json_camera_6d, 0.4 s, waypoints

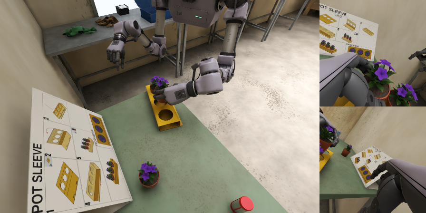R -215 -209 787, -3 94 34, -14 33 -93, 47, tips 15 4 124, 24 88 125, 5 43 74, -11 40 66, -27 37 59. L 12 -71 675, -45 -9 89, 83 -40 38, 61, tips 15 -7 124, 24 -84 126, 5 -82 125, -12 -42 56, -28 -40 51. Base. Camera 1445, -4 -66 -75
{"right": {"position": [-0.215, -0.209, 0.787], "rotation": [0.990, 0.074, -0.119, -0.137, 0.329, -0.934], "gripper": 0.047, "thumb": [0.015, 0.004, 0.124], "index": [0.024, 0.088, 0.125], "middle": [0.005, 0.043, 0.074], "ring": [-0.011, 0.040, 0.066], "little": [-0.027, 0.037, 0.059]}, "left": {"position": [0.012, -0.071, 0.675], "rotation": [-0.322, -0.911, -0.258, 0.833, -0.402, 0.380], "gripper": 0.061, "thumb": [0.015, -0.007, 0.124], "index": [0.024, -0.084, 0.126], "middle": [0.005, -0.082, 0.125], "ring": [-0.012, -0.042, 0.056], "little": [-0.028, -0.040, 0.051]}, "base": [0.000, 0.000, 0.000]}

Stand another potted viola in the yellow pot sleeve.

{"right": {"position": [-0.214, -0.209, 0.786], "rotation": [0.990, 0.072, -0.121, -0.138, 0.333, -0.933], "gripper": 0.047, "thumb": [0.015, 0.004, 0.124], "index": [0.024, 0.089, 0.125], "middle": [0.005, 0.043, 0.074], "ring": [-0.011, 0.040, 0.066], "little": [-0.027, 0.037, 0.059]}, "left": {"position": [0.010, -0.072, 0.677], "rotation": [-0.322, -0.911, -0.257, 0.835, -0.401, 0.376], "gripper": 0.047, "thumb": [0.018, -0.022, 0.123], "index": [0.023, -0.077, 0.126], "middle": [0.005, -0.074, 0.124], "ring": [-0.012, -0.043, 0.056], "little": [-0.027, -0.039, 0.051]}, "base": [0.000, 0.000, 0.000]}
